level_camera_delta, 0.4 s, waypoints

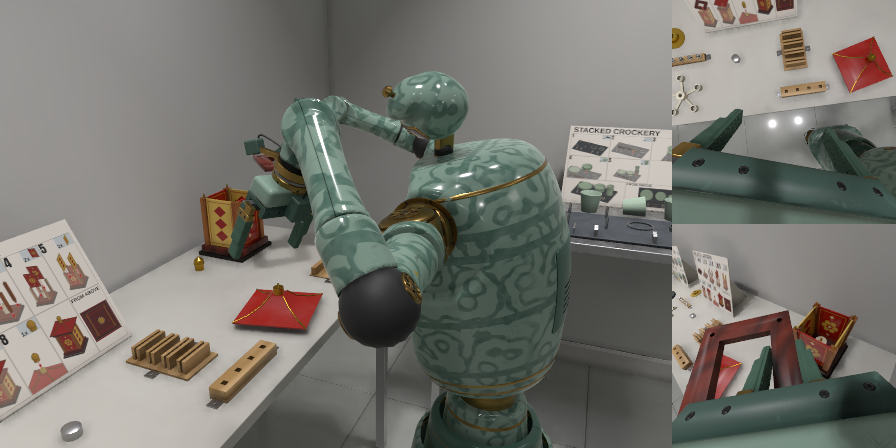R -169 332 1545, -78 55 -29, -36 -1 93, 32. L -118 321 813, -39 90 19, 69 16 70, 110. Base. Camera 649, -1 33 94, 100 2 0

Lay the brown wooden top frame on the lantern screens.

R468461535500536501468 L500500500 B500500500
